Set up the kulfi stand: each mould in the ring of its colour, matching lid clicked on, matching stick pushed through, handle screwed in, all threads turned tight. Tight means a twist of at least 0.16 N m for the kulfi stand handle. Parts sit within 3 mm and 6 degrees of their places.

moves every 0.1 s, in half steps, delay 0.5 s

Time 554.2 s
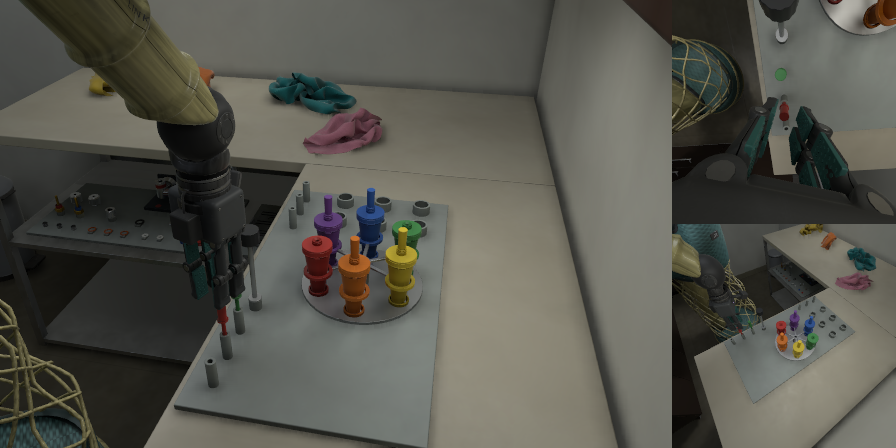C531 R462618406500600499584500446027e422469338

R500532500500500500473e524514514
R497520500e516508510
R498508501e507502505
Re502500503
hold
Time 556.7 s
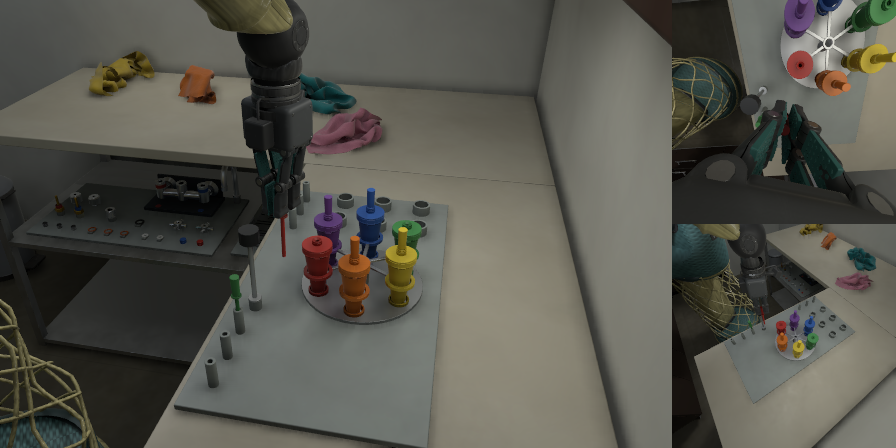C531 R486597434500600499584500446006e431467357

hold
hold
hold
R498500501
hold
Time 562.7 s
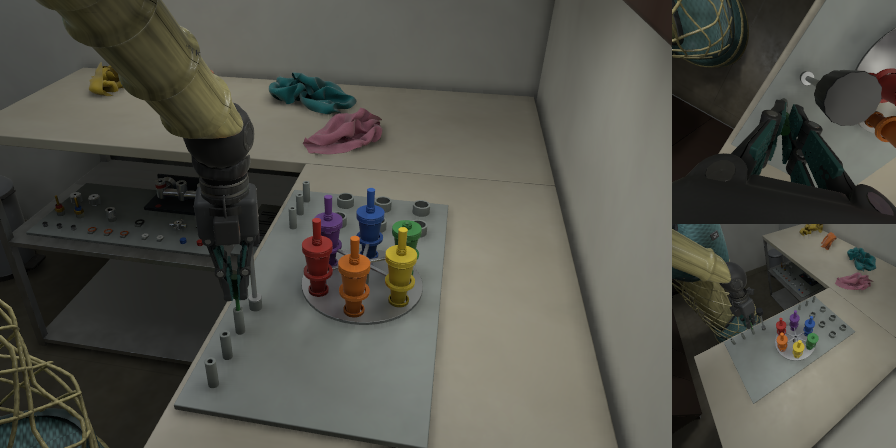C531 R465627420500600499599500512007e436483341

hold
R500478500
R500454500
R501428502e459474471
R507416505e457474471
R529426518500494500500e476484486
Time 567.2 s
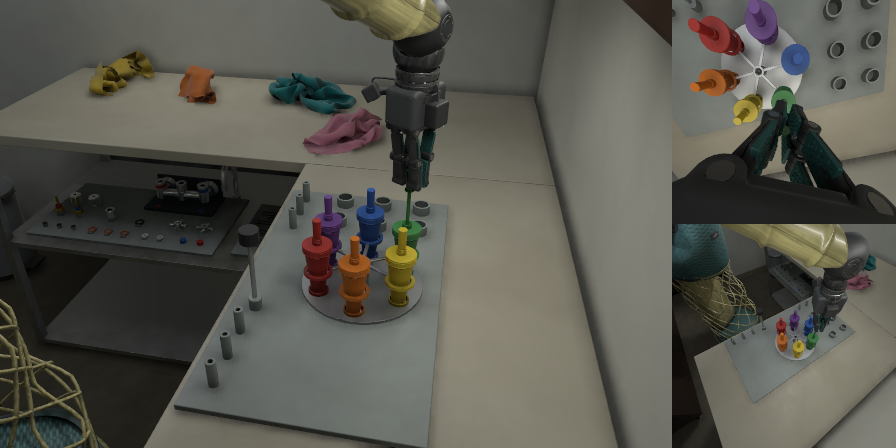C531 R531607455500600500568500574006e458498373

R498508501500500500521
hold
hold
hold
hold
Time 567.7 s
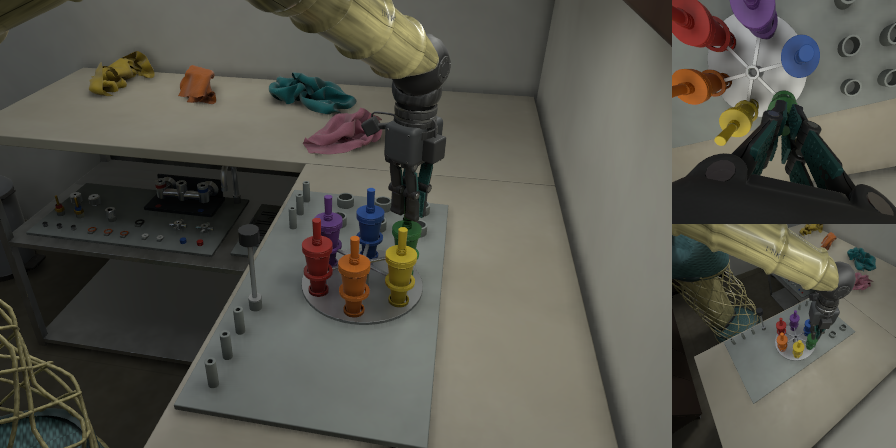C531 R531617455500600500568500573006e461503375

hold
R500478500
R498454501
R494434499
R483430495500498500500
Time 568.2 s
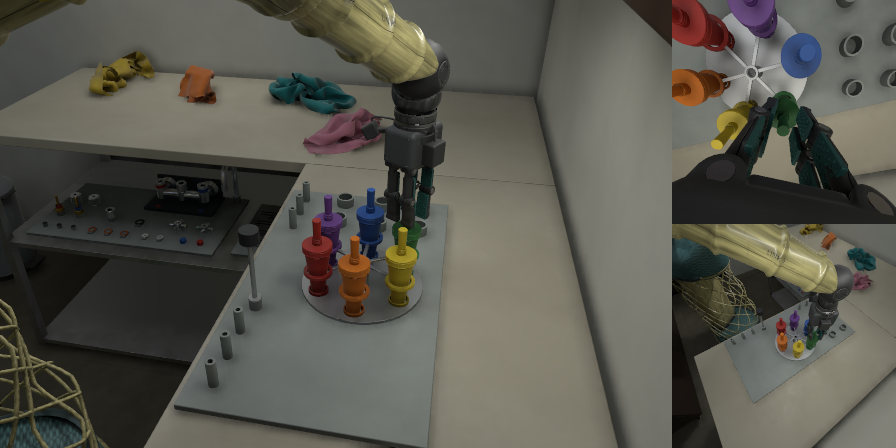C531 R531618455500600500568500573027e461504375

R456442486500490500500e472466458
R426462477498482501520e469470441
R407480469500474500500e464474432
R397490469500466500500e463480430
R397498469498462501500e466490430
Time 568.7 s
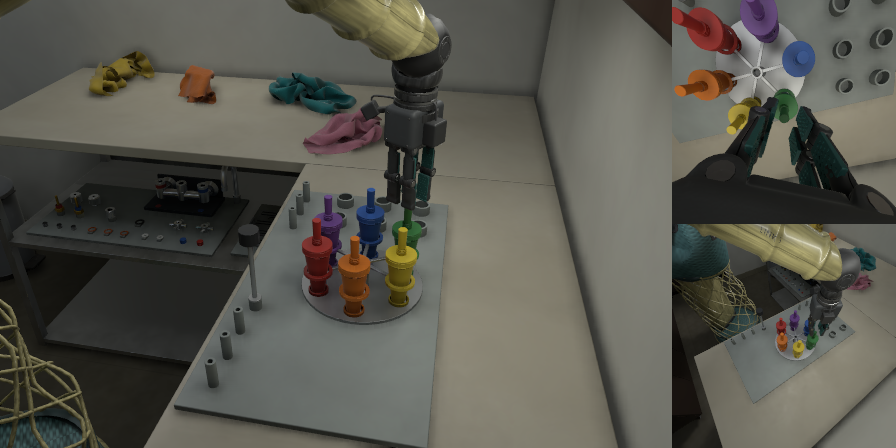C531 R529605455500600500568500574027e457497372

R402500470498462501500e469496435
R402504470500462503500e469500438
R401506468500462503500e470504442
R400508469498464501500e469506441
R398512468498468501500e470510442
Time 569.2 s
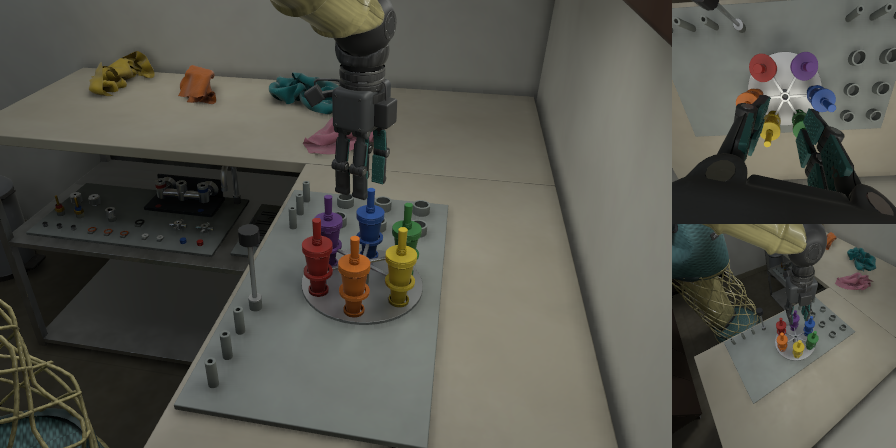C531 R503599446501600500543500590047e448491354

R411516474500474503500e476512453
R429520477500482503500e484512467
R457522488e495510484
R482522496498496501500e504508499
R494516499
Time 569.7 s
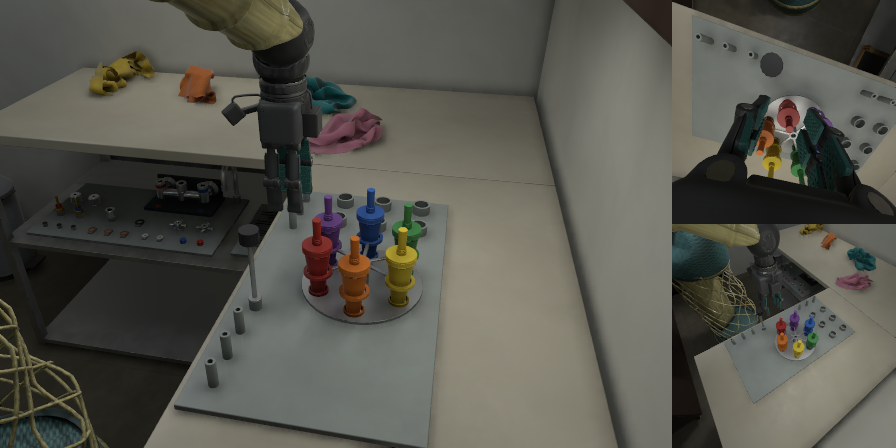C531 R476602437501600500511500599047e439491336

hold
hold
hold
hold
hold
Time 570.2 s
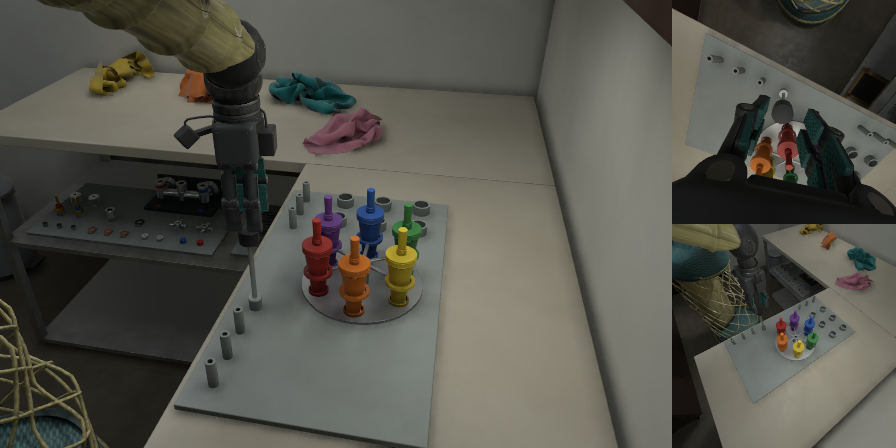C531 R469607434501600499505501600047e437494332

hold
R501500502
hold
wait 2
R499516498
R499532498
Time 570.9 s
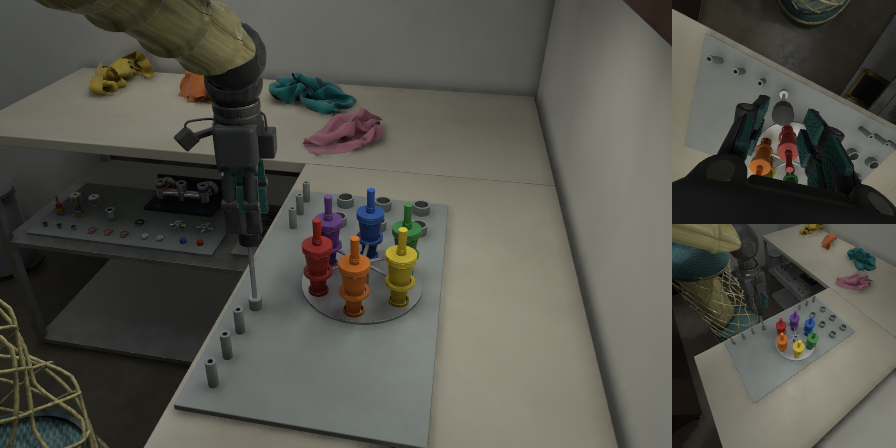C531 R469607434501600499505500600047e437494332

R499534498
R498528501501500502460
R498516501500500500460
R498506501500500500460
R498502501500500500467
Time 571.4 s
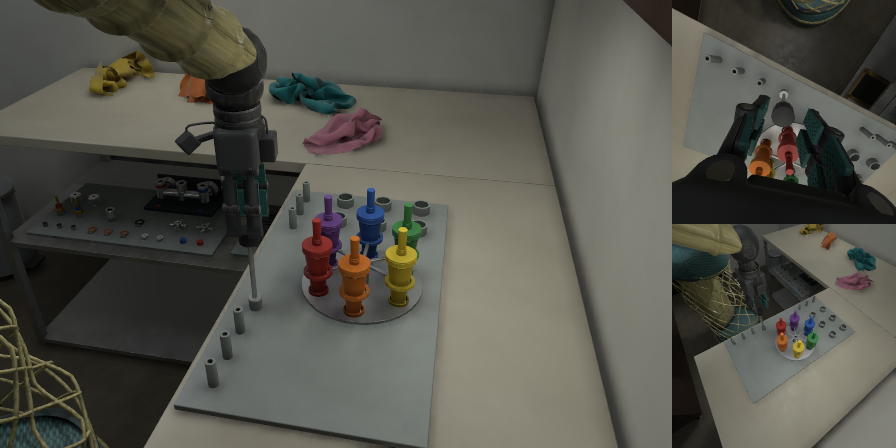C531 R469610434501600499505501600047e439495333

hold
hold
hold
hold
R500482500
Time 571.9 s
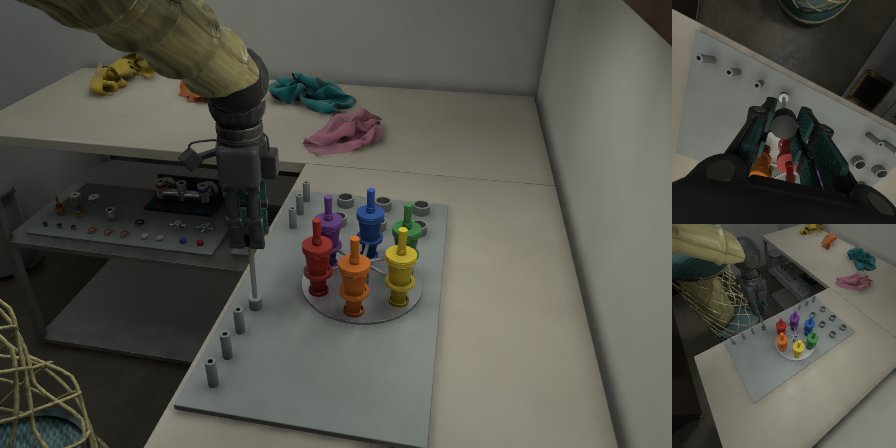C531 R469614434500600499505501600029e440495335

R501458502e485494481
R502428503
R508406504500498500500
R518396506500494500500e470472485
R530396512500490500500e479476496
R549406517500482500500e491478512
R564422523500474500500e507484525
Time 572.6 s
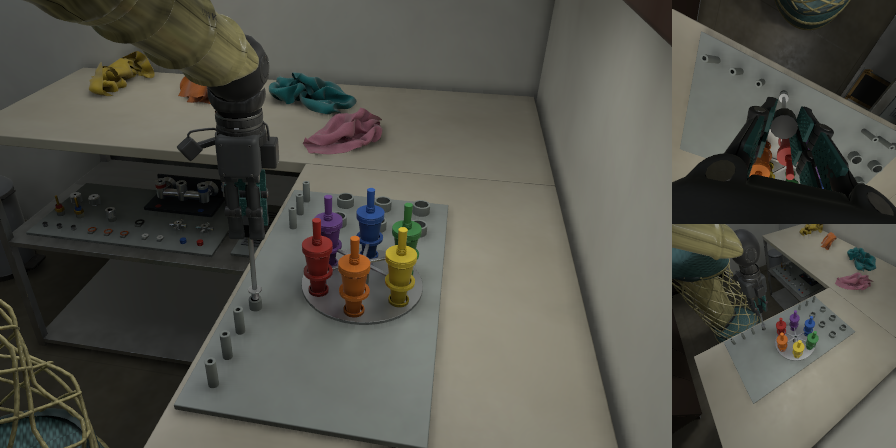C531 R469606434500600500505500600029e437494332

R571444526499468498500e518492532
R570468524499464498500e526500536
R569488522500462500500e530508535
R568498525500462500500e534510540
R572512527502462499500e537516540
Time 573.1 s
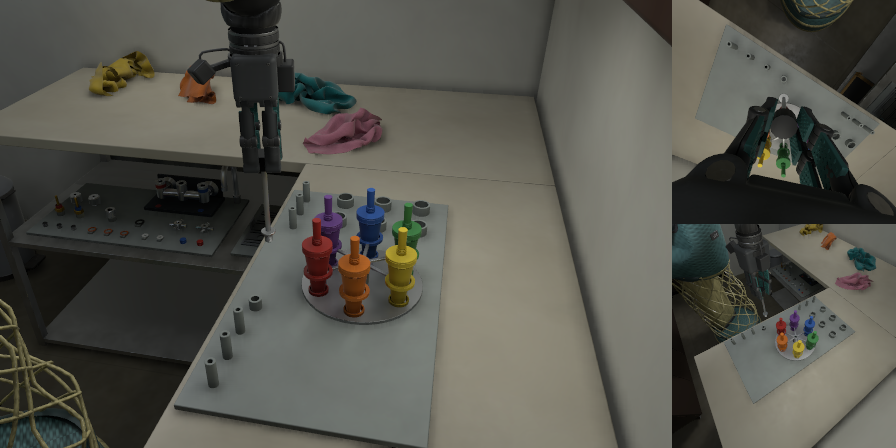C531 R481578439500600500488500599029e433488332

R572524527500464497500e538522542
R570548524500468497500
R563572522502474499500
R542582515502484499500
R522578508
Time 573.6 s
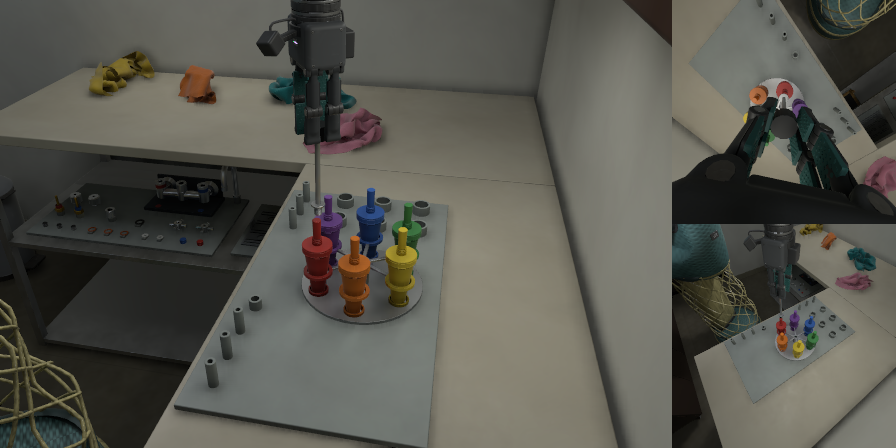C531 R499577445499600500457500590029e442490343

R504556502e516524508
R497534500e510518500
R498516501
R500506500
hold
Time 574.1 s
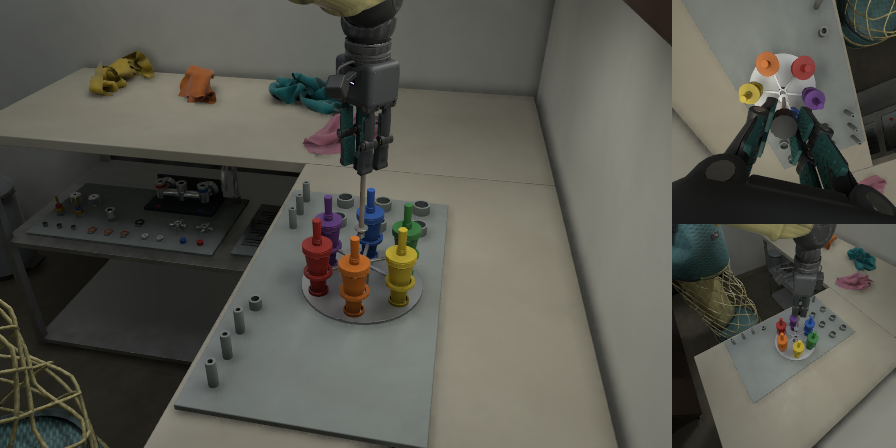C531 R513595450499600500440499580029e451498353

hold
hold
hold
R497506500
R495514497
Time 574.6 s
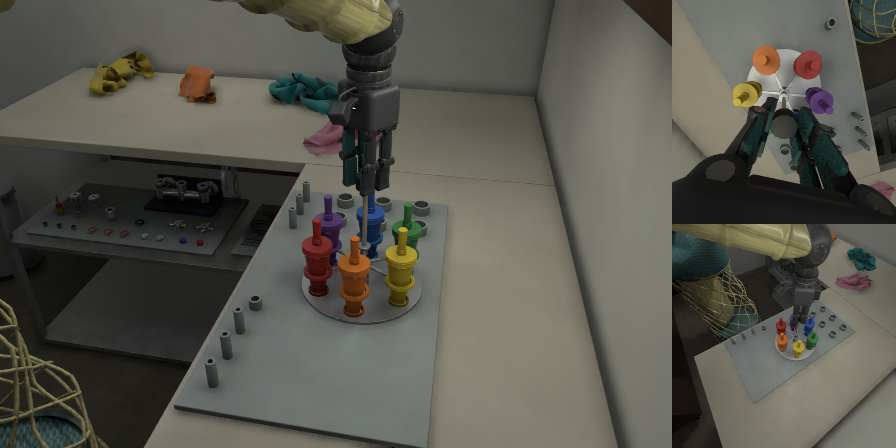C531 R513600450500600501440500580029e453500353

R496518498
R498520501
R498518501
R498514501
R498506501
R498506501
hold
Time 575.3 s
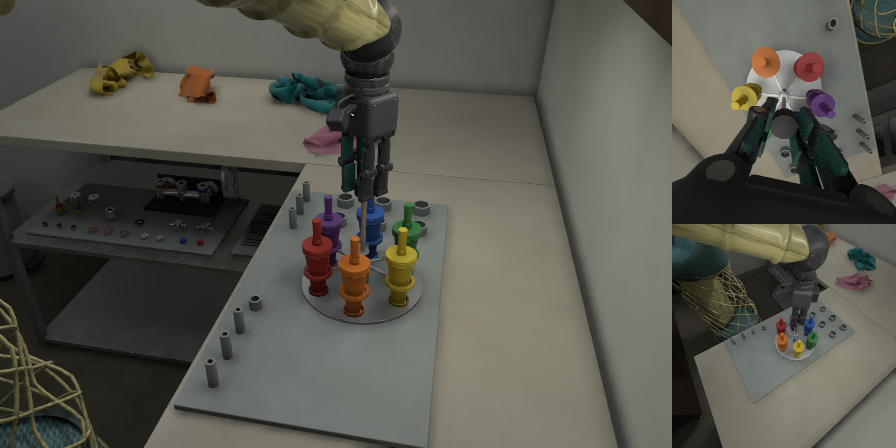C531 R512603449500600501440500580029e453502353

hold
R498506501499542498500
R498506501500586500500e497480515
R498506501500604500500
R500506500500606500500e495472522
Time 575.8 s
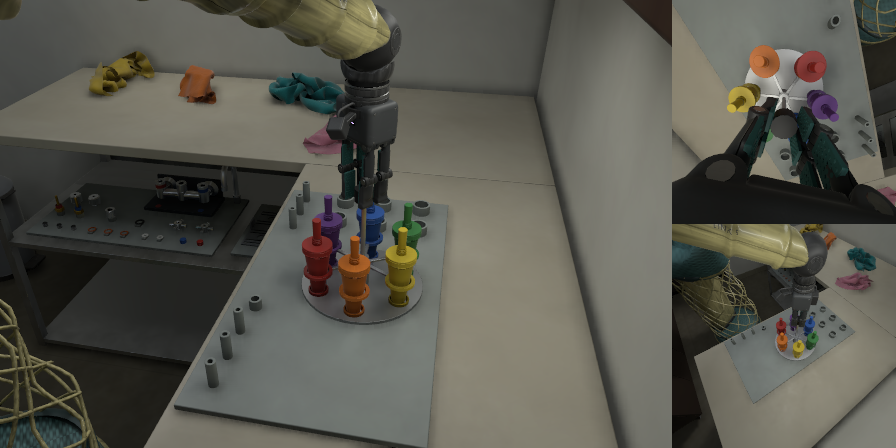C531 R512605449500600501440500580029e454502354

R500506500500608500500
R500506500500610500500e492468529
R500506500499610498500
R499506498500610500500e490462536
R499506498498612501500
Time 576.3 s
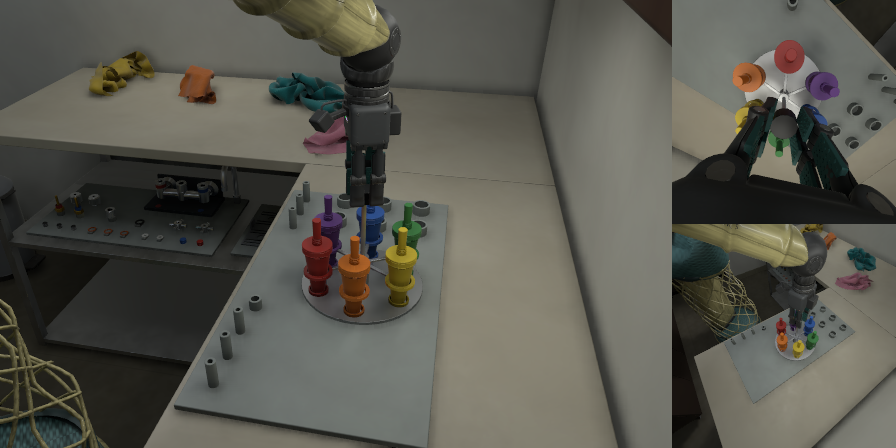C531 R512605449500600500507499600029e452496357

R499506498498610501500e489460544
R499504498497610500500
R499504496497610500500e485460552
R499504496497612500500
R499504496497612500500
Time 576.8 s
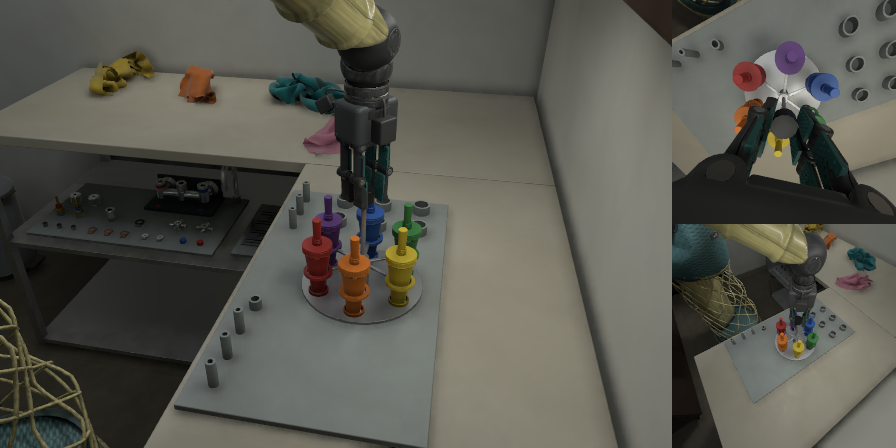C531 R512605449500600501589499545029e449486366

R499504496498612501500e483460569
R499504496497610500500
R499504496497610500500e481466576
R499504496497612500500
R501502494496610501500
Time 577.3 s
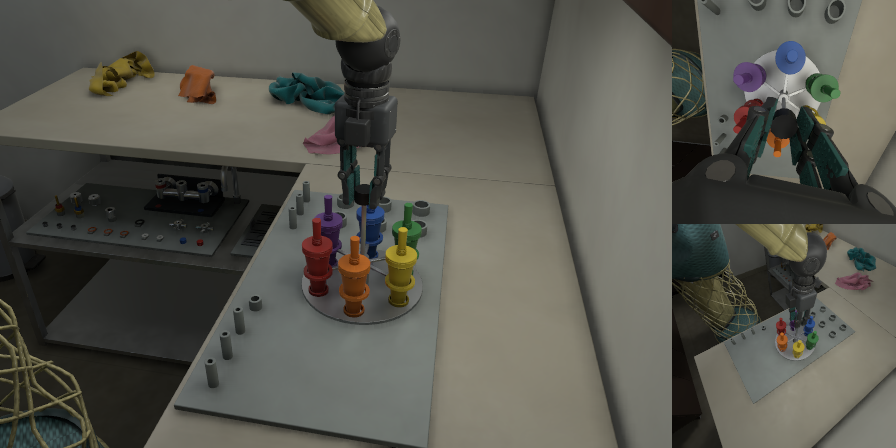C531 R512605449500600501584500446029e445475380

R501502494496610501500
R501502494496612501500e477480587
R499502493497612500500
R499502493497610500500
R501500494496610501500
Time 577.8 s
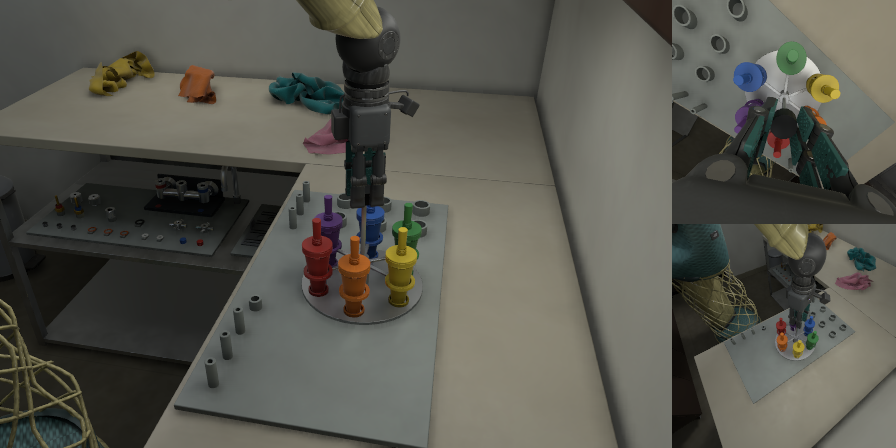C531 R512605450500600501497501400029e439466399

R499500493496610501500e476498593
R501500492496608501500
R501500492496572501500
R501500492496530501500
hold
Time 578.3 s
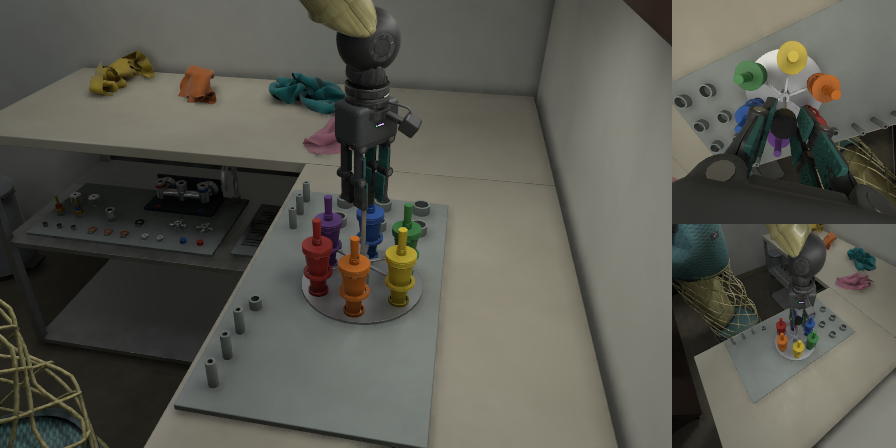C531 R512606450500600502412501452029e432462420

R501500494
R501500494497500500511
R501500492
R500500497
hold
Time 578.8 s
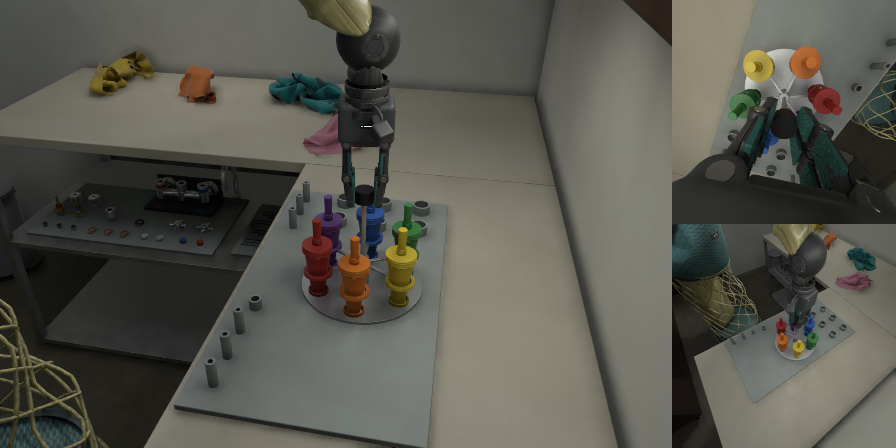C531 R512606450500600501400500504029e429462432

R498500504498498501500
R498500501500462500500
R500500500500418500500e518496435
R500500497500396500500
R500500500500392500500
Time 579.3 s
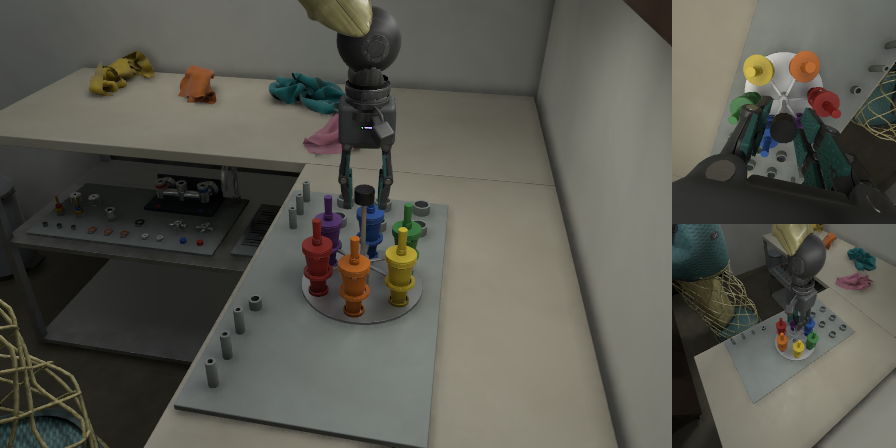C531 R512606449500600500400500504040e429462433

R500498503498392501500
R500498503498392501500e524514415
R498500501501392502500
R499500498501392502500
R500500500500392500500
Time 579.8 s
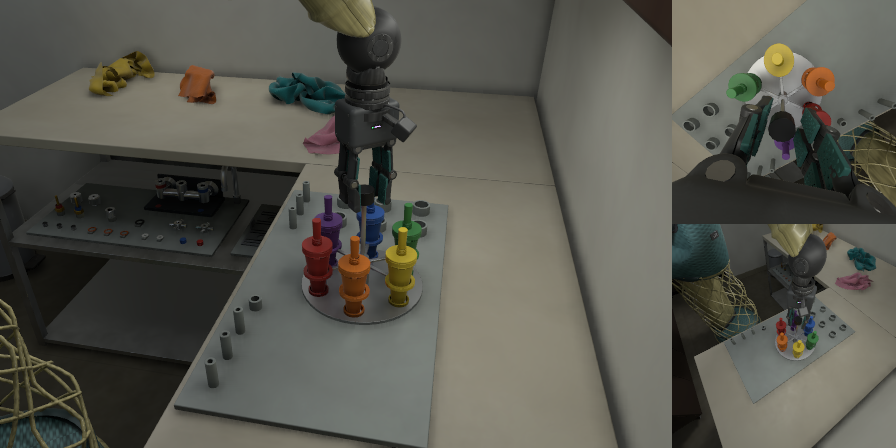C531 R512606449500600500422500437040e433462418

R498500501500392500500
R497498502501392502500e523534423
R498500501500390503500
R500502500500390500500e522540431
R500500503500392500500
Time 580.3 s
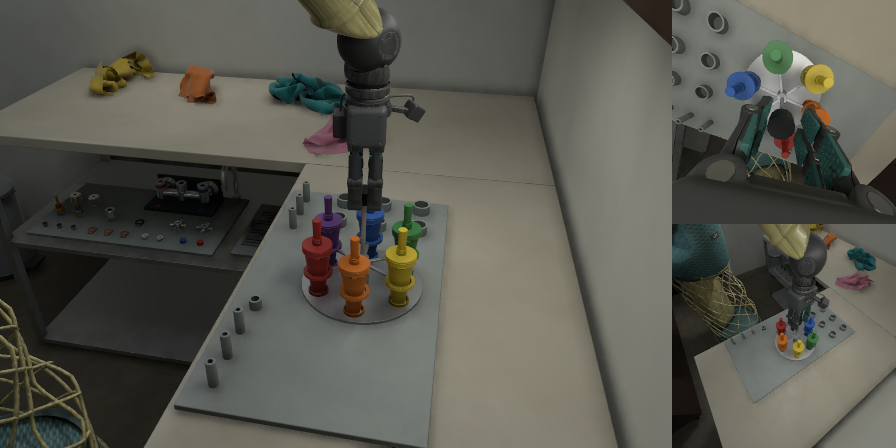C531 R512606449500600499514499401040e440467396

R497498502500392500500
R498500501500392500500e518546442
R498500501500392500500
R500500500501392502500
R500500503501390502500e515544458
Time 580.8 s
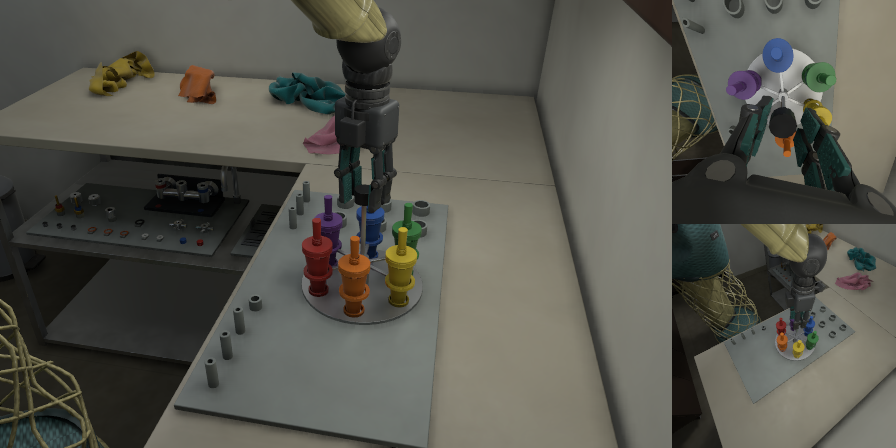C531 R512605449500600499596499472040e446477377

R500498503500392500500
R498500501500392500500e511540466
R498500501500396500500
R498500501500428500500
R500498503500470500500
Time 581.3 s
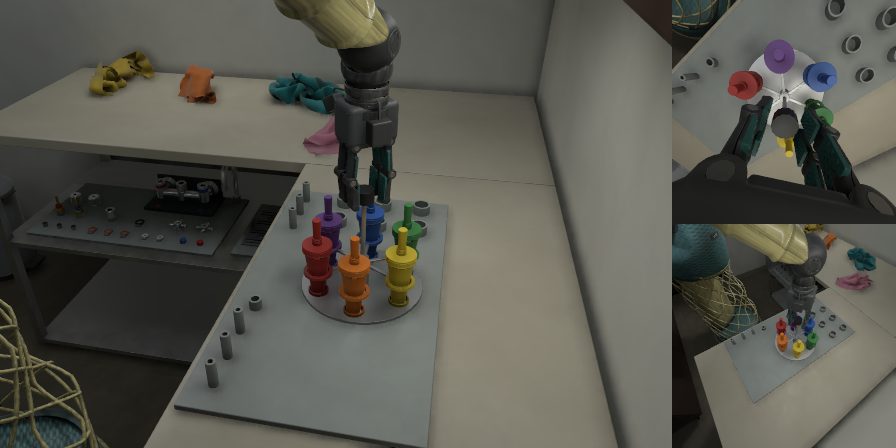C531 R512605449500600500580500561040e450488364

hold
hold
R498500501500500500460
hold
hold
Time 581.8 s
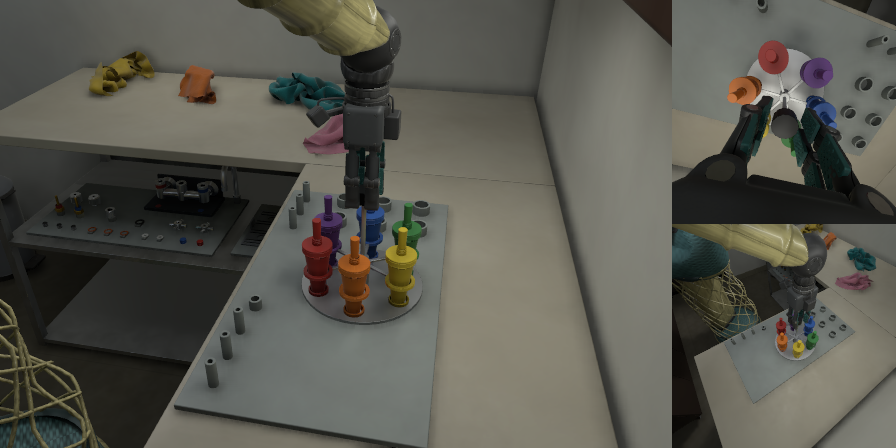C531 R512605449500600500518500598040e452495358

hold
R498498501500502500500
R498498501500532500500e498494504
R498498501500574500500
R498500501500598500500e491468525
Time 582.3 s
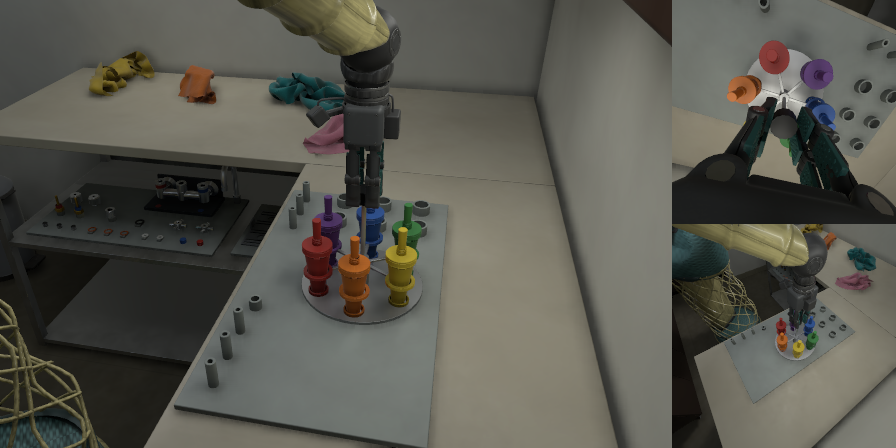C531 R512605449500600500518500598029e452495358

R498500501500606500500
R500500500499608498500e487462536
R499498498499610498500
R500498500499610498500
R500498500497610500500e485456552
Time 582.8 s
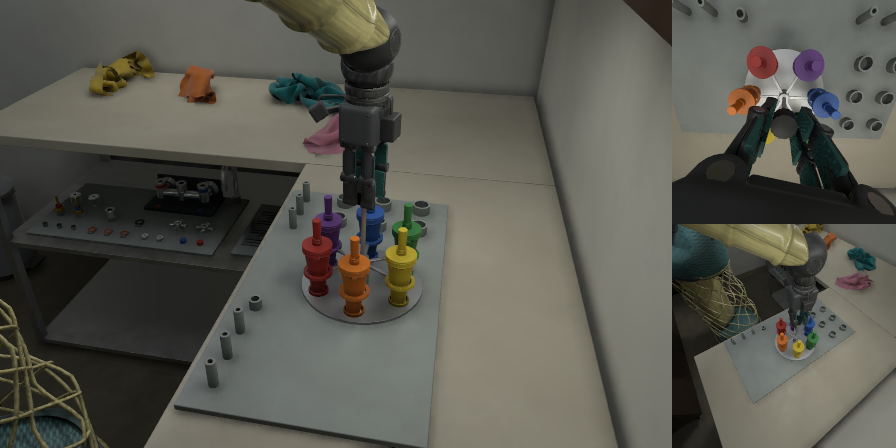C531 R512605449500600500561500580029e451491361

R499498498497608500500
R499498496499608498500
R500498497497610500500e481456563
R500498497497610500500
R500498497497610500500
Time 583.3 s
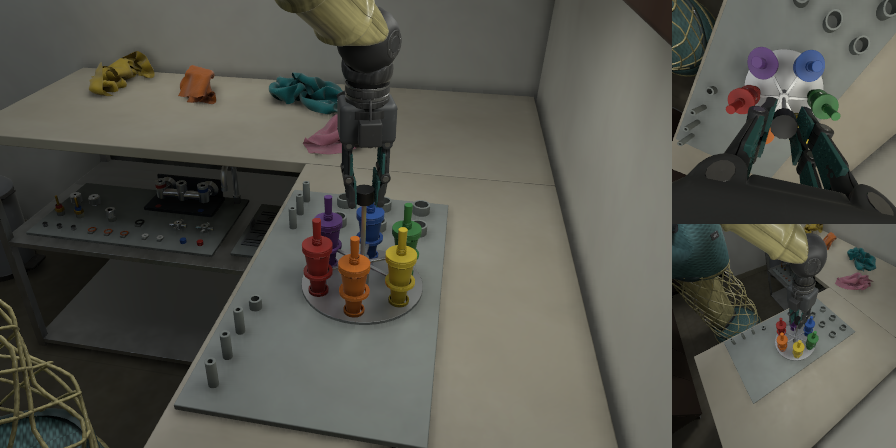C531 R512605449500600500599500488029e447481372

R500498497497610500500e477464577
R499498496497610500500
R501498494497608500500
R501498494496610501500
R501498494496610501500e474480587
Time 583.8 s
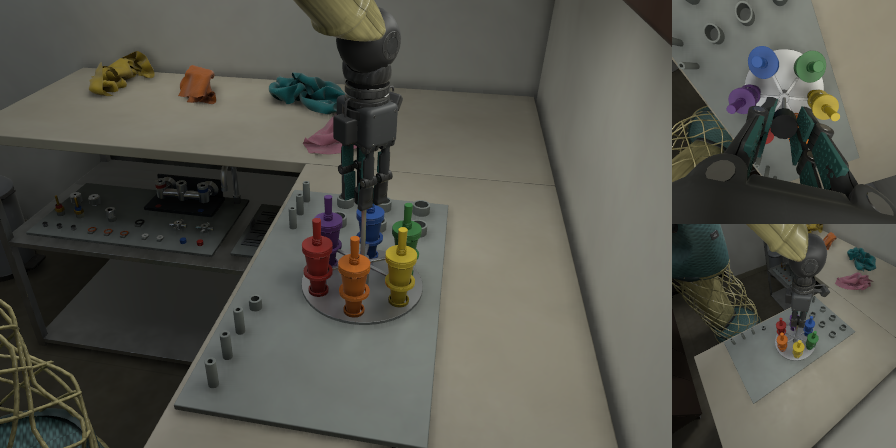C531 R512606449500600501541501409029e442470389

R501496494496608501500
R501496494497610500500
R501496494494608499500e474492589
R501496494494608499500
R502496493497582500500
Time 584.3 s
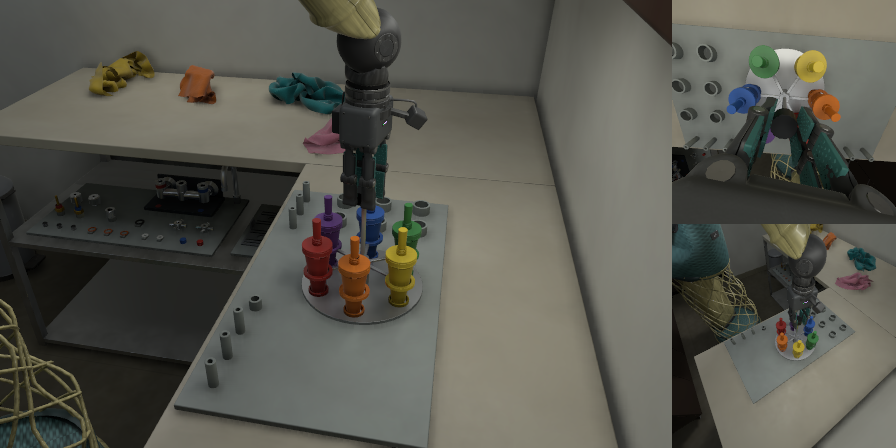C531 R512606450500600502442501419029e436463409

R502496493497536500500
R502496496
hold
hold
R502496496497498500511
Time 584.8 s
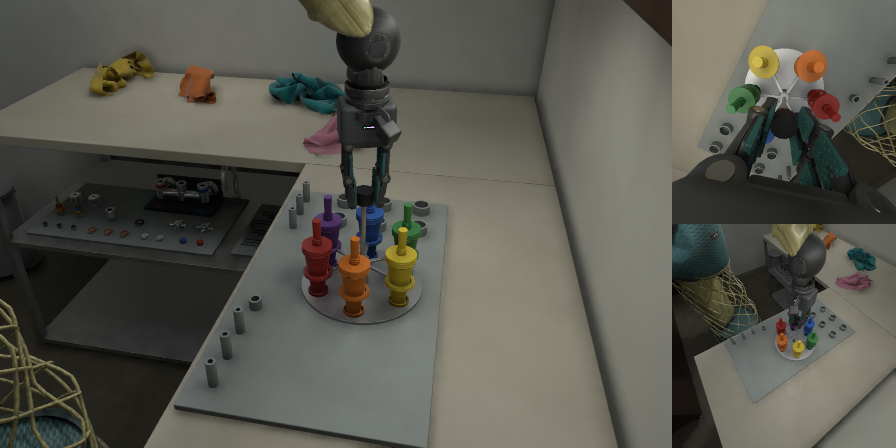C531 R512606450500600502400500504029e430462429

hold
hold
hold
R498500501500496500500
R498500501500462500500
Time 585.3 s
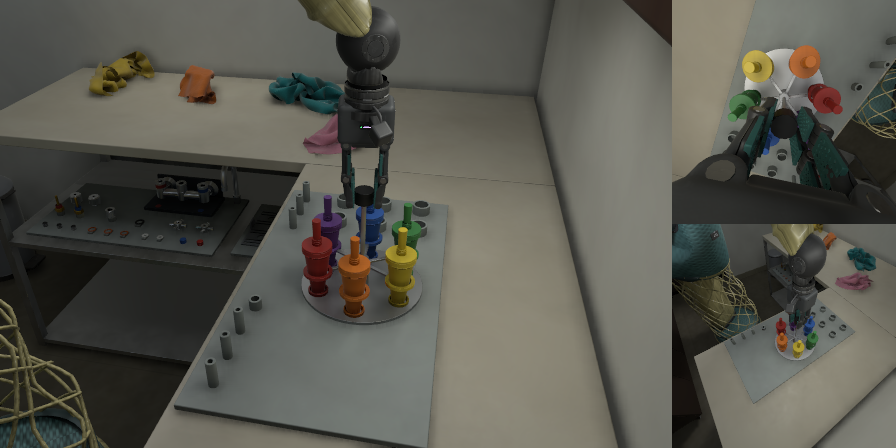C531 R512606449500600501400500505034e429462431

R498500501498418501500
R498500501498396501500
R500500500500390500500e524504415
R498500501501390502500
R500500500501392502500
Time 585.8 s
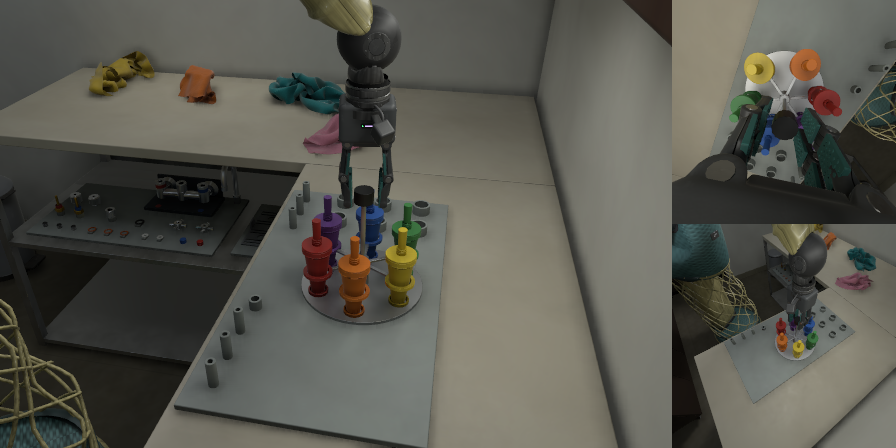C531 R512605449500600500400500493040e430462429

R498500501500392500500e524518417
R498500501500392500500
R498500501500390500500
R500500500500390500500
R500500500498392501500e522536424
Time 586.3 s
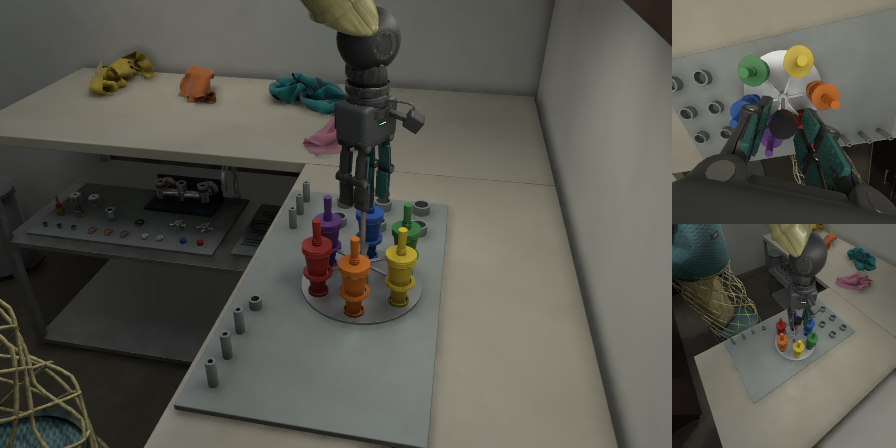C531 R512606449500600500463500407040e436463408

R498500501500392503500
R498500501501390502500
R500500503500392500500
R497500502500392500500e518542445
R497500502500392500500
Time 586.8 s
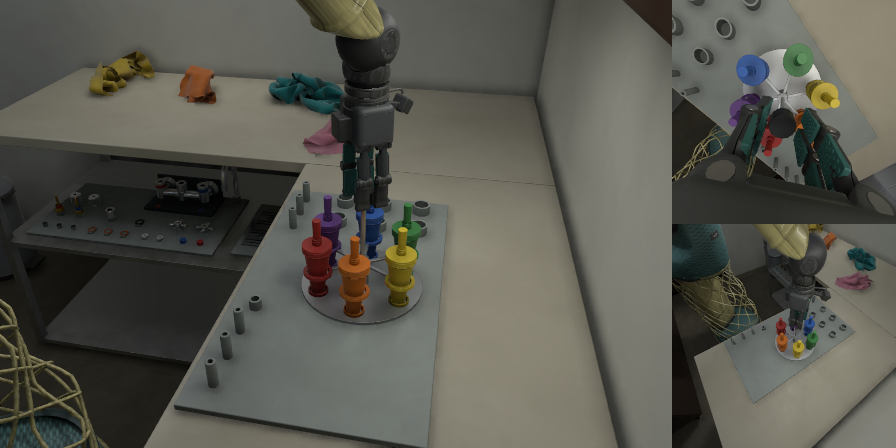C531 R512605449501600499553499415040e443471387

R500500500500392500500e516544449
R500500500501392502500
R500502503501390502500
R500500503500392500500e513540464
R498500501500392500500
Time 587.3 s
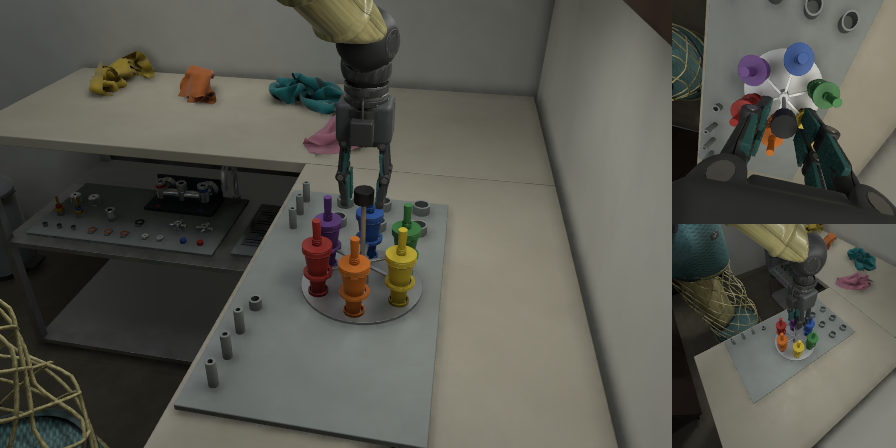C531 R512605449501600500599499513040e448482371

R498500501500396500500e509538470
R498500501500428500500
R498500501500470500500
R498498501
R498498501500502500460
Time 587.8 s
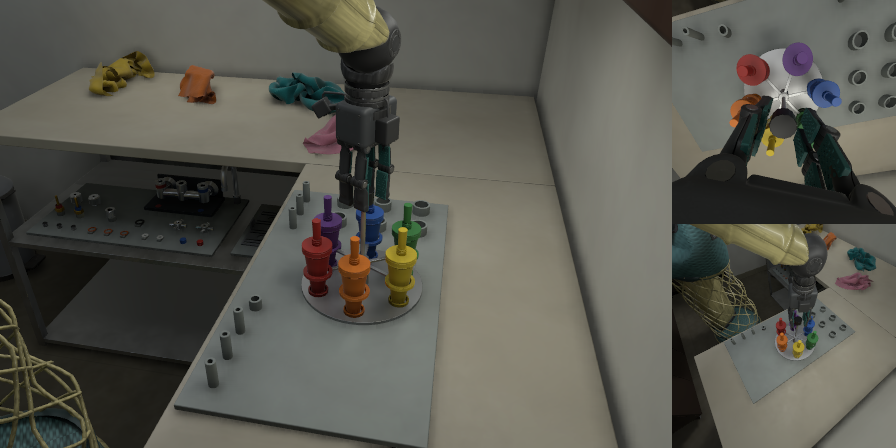C531 R512606449500600500548500588040e452493360

hold
hold
hold
hold
R500500503500530500500
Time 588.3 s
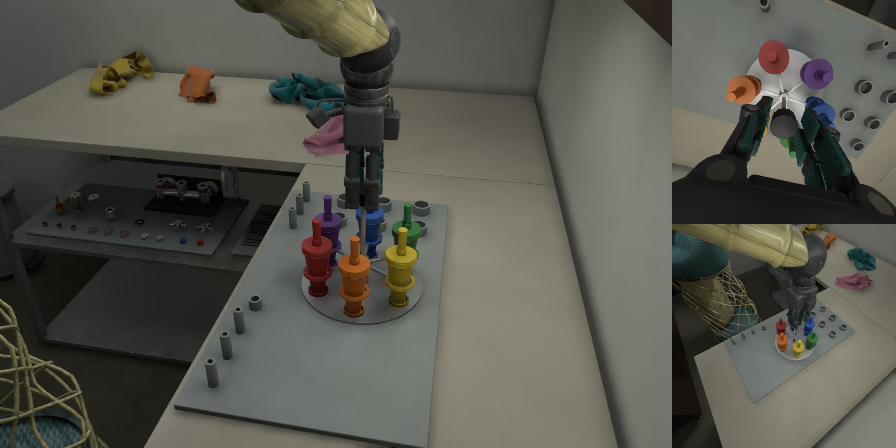C531 R512606449500600500518500598039e452496357

R498500501500574500500e495476519
R498500501500600500500
R498500501499606498500e489464531
R500500500499610498500
R500500500499610498500
